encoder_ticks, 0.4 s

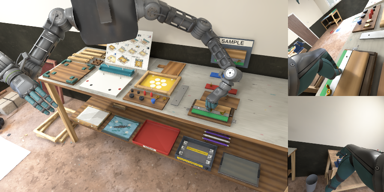R joints 44 36 -16 94 76 -71 1, 631 -200 429, 9 51 -86, 83 43 34, 96, tips 15 -12 123, 21 106 124, 4 106 125, -13 107 122. L joints -6 64 -10 76 108 -65 -95, 397 511 55, 2 0 -100, -34 94 -1, 0, tips 25 -43 122, 15 -64 125, 7 -45 63, -10 -43 56. Torso joints 514. Base. Camera 1230 104 869, -79 3 -62, 11 99 -9
2546,2457,1865,3118,2910,1246,2055,96,15,-12,123,21,106,124,4,106,125,-13,107,122,1977,2776,1930,2914,3278,1305,963,0,25,-43,122,15,-64,125,7,-45,63,-10,-43,56,514,0,0,2048

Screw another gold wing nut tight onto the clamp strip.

2543,2459,1866,3121,2911,1245,2056,96,15,-12,123,21,106,124,4,106,125,-13,107,122,2041,2761,1889,2880,3250,1224,892,0,16,-44,121,16,-58,124,7,-44,63,-10,-42,56,514,0,0,2048
